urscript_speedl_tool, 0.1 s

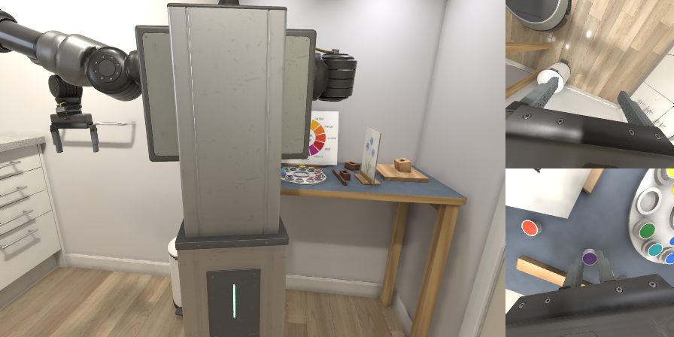R 68 308 1183, 0 100 0, 62 0 -78, 25. L -612 196 895, 0 100 0, -100 0 -9, 110. Base. Camera 1170, 0 28 96, 100 0 0

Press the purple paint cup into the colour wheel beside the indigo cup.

speedl(in_tool([-0.016, 0.204, -0.077, 0.01, 0.01, 0.56]), a=5) # right
rq_move(223) # right
speedl(in_tool([0.000, 0.000, 0.000, 0.00, 0.00, 0.00]), a=5) # left
rq_move(0) # left
set_base([0.000, 0.000, 0.00])
